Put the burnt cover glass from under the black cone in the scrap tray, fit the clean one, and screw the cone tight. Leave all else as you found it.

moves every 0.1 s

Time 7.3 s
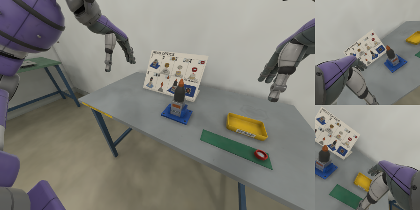C537 R569531308500600500554500584096t515488623i521606624m504606625r487607622e600507231 L468528348500600500446500416096t515512623i521394624m504394625r487393622e402527304

hold
B505500496
B518501485
B534501472
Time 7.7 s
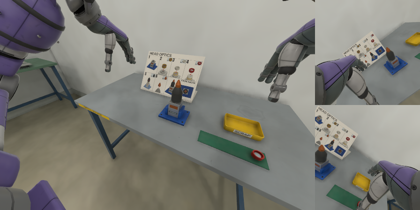C536 R569530308500600500554500584096t515488623i521606624m504606625r487607622e600507232 L468528348500600501446501416096t515512623i521394624m504394625r487393622e401527303

B545501464
B546501463
B538500469
B522500482
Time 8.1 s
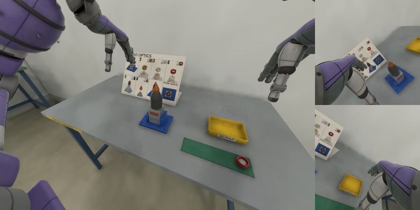C537 R569531308500600500554501584096t515488623i521606624m504606625r487607622e599507229 L468528348500600500446499416096t515512623i521394624m504394625r487393622e400526301

hold
hold
hold
hold
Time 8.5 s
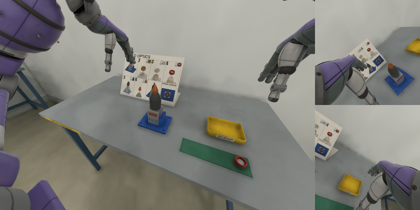C537 R569530308500600500554500584096t515488623i521606624m504606625r487607622e601507231 L468528348500600500446500416096t515512623i521394624m504394625r487393622e402527304

hold
hold
hold
L510504500500510500500t500498501i500502501m500503500r500503500
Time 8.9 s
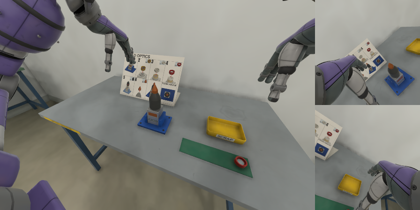C537 R569531308500600500554500584096t515488623i521606624m504606625r487607622e601507231 L469528348500600500445500417096t515512623i521394624m504394625r487393622e402527304

L522509501500520500500t500492501i500508501m500508500r500508500
L534515502500530500500t500489501i500511501m500512500r500512500
L543519502500537500500t500488500i500511500m500512500r500512500
L547521503500540500500t500486501i500507501m500503500r500506500
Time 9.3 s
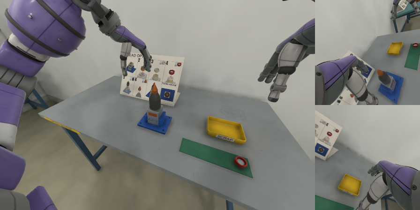C537 R569531308500600500554500584096t515488623i521606624m504606625r487607622e600507231 L484535349499600500413499451076t515499624i521408625m504407625r488407622e407528309

L546520503500540499500t500499500i500501500m500501500r500501500
L535515502500533499500t500501500i500501500m500502500r500501500e527502518
L523510501500525499500
L511505500500514500500
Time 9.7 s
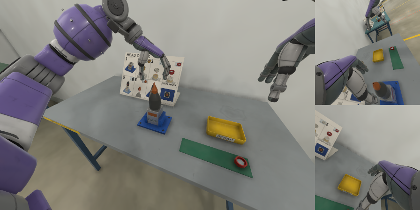C537 R569531308500600500554500584096t515488623i521606624m504606625r487607622e600507231 L498541349500600500400500495073t515498624i521409626m504409625r488408622e420529317

L503502500500505500500
L500500500
hold
hold
L500509500500511500500t500498500i500501500m500503500r500503500
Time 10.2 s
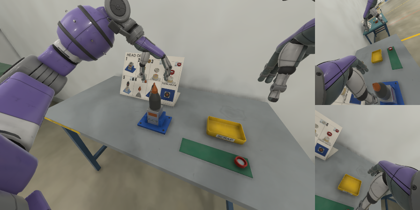C537 R569531308500600500554500584096t515488623i521606624m504606625r487607622e600507231 L498541349500600500400500496073t515498624i521409626m504409625r488408622e420530317

L500520499500522500500t500495500i500504500m500504500r500504500
L500533499500527500500r500504500
L499541500500528500500i500501500m500501500
L499541500500528500500t500488500i500505500m500504500
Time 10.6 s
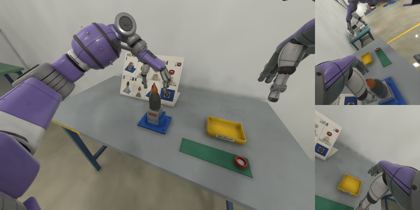C537 R569531308500600500554500584096t515488623i521606624m504606625r487607622e600507231 L498554349500600500405500532065t515493624i521413626m504413625r488413622e424535319

L500535500500525500500t500497500i500501500m500501500
L500526500500516500500t500502500
L500517500t499500500i500502500m500503500r500503500
L500509499t500496500i500508500m500509500r500508500
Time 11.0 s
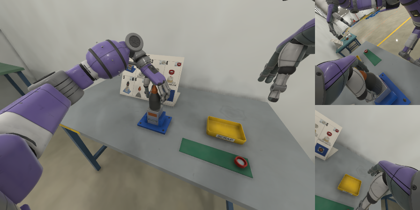C537 R569531308500600500554500584096t515488623i521606624m504606625r487607622e600507231 L498565349500600500416500554060t515490625i521415626m504415625r488414622e427540320

Lt500490500i500511500m500511500r500512500
Lt500496500i500501500m500501500r500506500
Lt501487498i500504499m500501499r500503500
Lt502477495i500510498m500504498
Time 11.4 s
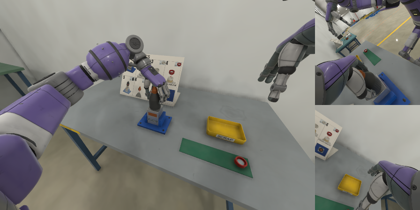C537 R569531308500600500554500584096t515488623i521606624m504606625r487607622e600507231 L498566349500600500416500554049t515485625i521421626m504421625r488423622e427540320

Lt502472493i500514497m500507498
Li499514498
Lt502472493i499518497m500510498r500504500
hold
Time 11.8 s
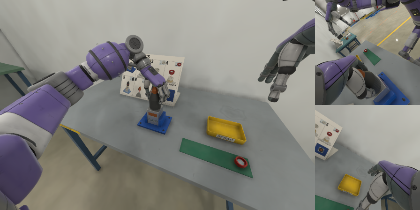C537 R569531308500600500554500584096t515488623i521606624m504606625r487607622e600507231 L497566349500600500416500553046t515482624i521422625m504422625r488426622e427540320

hold
L501499500500478500500e481496492
L501499500500457501500
L500499500501449500500t506471493i498515497m501508499
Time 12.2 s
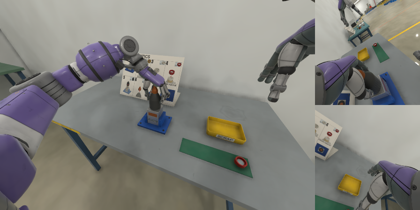C537 R569531308500600500554500584096t515488623i521606624m504606625r487607622e601507231 L498567349499600500401499517045t510483624i522423625m504422625r488427622e420539317

L501499501501448499500t509474494i498514498
L501499501500447499500t509476495i498513498m500507499
L500499500500447500500t505477495i498513498
L501500499500448500500t503478495i498512498m500505499e500494500
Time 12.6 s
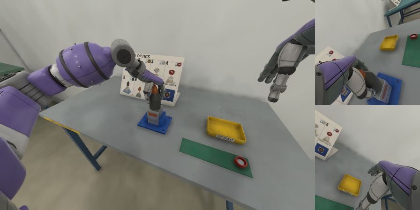C537 R569531308500600500554500584096t515488623i521606624m504606625r487607622e601507231 L498566349499600500418499443045t516483624i521422625m503423625r488427622e410537311

L501500499500448500500i499512498
L501499500500447500500
L501500500500446500500t503477495i499514498m501506499
L501500501500448500500t503475494i499515497e540499521
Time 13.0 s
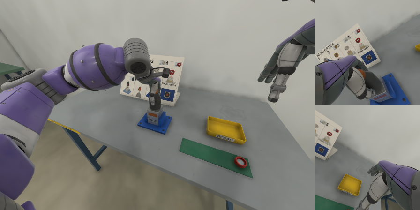C537 R569531308500600500554500584096t515488623i521606624m504606625r487607622e600507231 L498566349501600500482500402045t515483624i521422625m503423625r488427622e418537316

L501500501500448501500t503474494m501507498e543491520
L501499500500450501500e544482517
L502500500499453501500e539464512
Re500500500 L501500500499451501500e539449505
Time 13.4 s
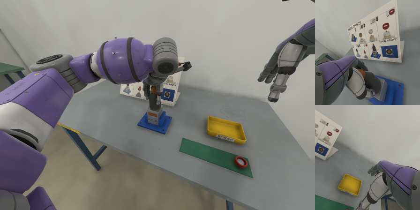C537 R569531308500600500554500584096t515488623i521606624m504606625r487607622e601507231 L498566349501600500552499414045t514483624i521422625m503423625r488427622e434529322

L500499501499449502500e541446500
L499499501499448502500t505472493i499517497m501508498e541457497
L499499501500446501500e540466495
L499499501500446501500e536478495
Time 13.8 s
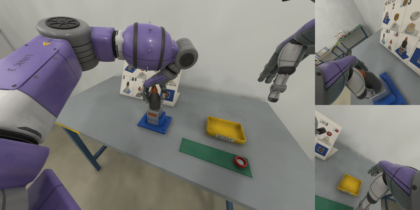C537 R569531308500600500554500584096t515488623i521606624m504606625r487607622e600507231 L498566349501600501596500474045t514483624i521422625m503423625r488427622e450510321

L499499501499448501500t504475494i499515498m501507499e531486495
L499498501499463501500t502488498i499507499m500503499
Lt499500500i500499500m500499500
L499499500500499500500t500501500i500499500m500499500r500499500
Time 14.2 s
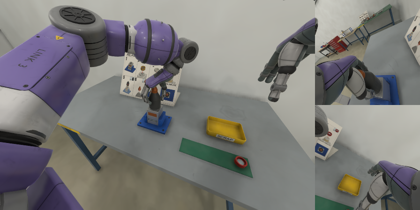C537 R569530308500600500554500584096t515488623i521606624m504606625r487607622e600507231 L498566349500600500599500515048t513485624i521421625m503422625r488427622e459507320

L499499499500503500500t501501500i500498500m500498500r500498500
L500499499499518500500t501501500i500498500m500498500r500497500e494492497
L500499500499538500500t501502500i500496500m500496500r500495500
L500499500500550500500t501509500i500492500m500492500r500487500
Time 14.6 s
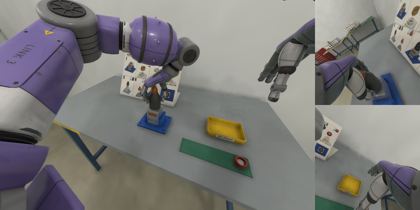C537 R569531308500600500554500584096t515488623i521606624m504606625r487607622e600507231 L498566349500600500598500478054t515487624i521417625m503418625r488423622e456504319

L499500499500553500500t501508500i500495500m501494500e468493495
L500500500500554500500t500505500
L500500500500554500500t500501500e456510497
L500500499500553500500t500499500e451524498
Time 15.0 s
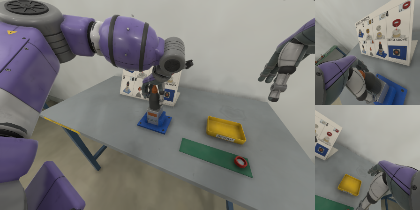C537 R569531308500600500554500584096t515488623i521606624m504606625r487607622e600507231 L498566349500600500552500415065t515494624i521413625m504414625r488413622e440505318

L499501500500552500500t500499500e449533496
L499500500500553500500e450537492
L499500500500554500500
L499500500499553500500
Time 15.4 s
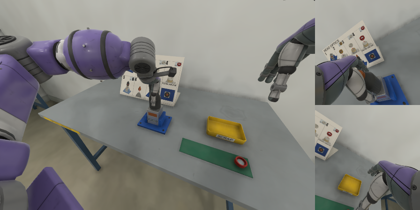C537 R569531308500600500554500584096t515488623i521606624m504606625r487607622e600507231 L498566349499600501475500403065t515493624i521413625m504414625r488413622e419518315

L499500501499553499500
L500500501499551499500
L499501501499550499500
L500501501499548499500e497504498
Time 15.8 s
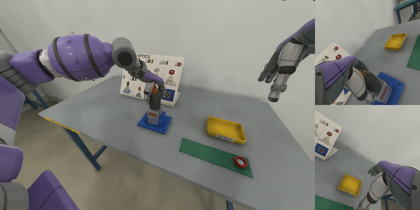C537 R569531308500600500554500584096t515488623i521606624m504606625r487607622e600507231 L498566349499600501416499446065t515493624i521413625m504414625r488413622e409525309

L500500501499549499500
L500499501499549499500
L500500501499550500500
L501500501499552500500e532497519
